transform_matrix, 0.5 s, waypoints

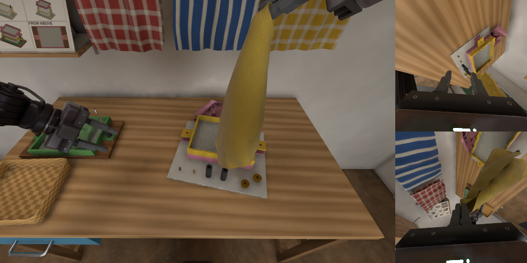R 445 -109 528, 50 57 -65, -72 -14 -68, 2. L 443 248 227, 19 -64 -74, 63 -50 60, 45. Base. Head 0 47. Camera 134 0 594, 68 0 -73, 0 -100 0
right matrix: 0.480 -0.718 0.504 0.445 -0.810 -0.141 0.570 -0.109 -0.338 -0.682 -0.649 0.528; gripper: 0.002
left matrix: 0.752 0.630 0.195 0.443 0.583 -0.497 -0.643 0.248 -0.308 0.597 -0.741 0.227; gripper: 0.045
base: 0.000 0.000 0.000
head: -0.001 0.820

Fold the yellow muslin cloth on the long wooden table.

right matrix: 0.480 -0.718 0.505 0.445 -0.810 -0.141 0.569 -0.108 -0.337 -0.682 -0.649 0.528; gripper: 0.000
left matrix: 0.752 0.630 0.195 0.443 0.583 -0.497 -0.643 0.250 -0.309 0.597 -0.740 0.227
base: -0.043 0.141 0.000
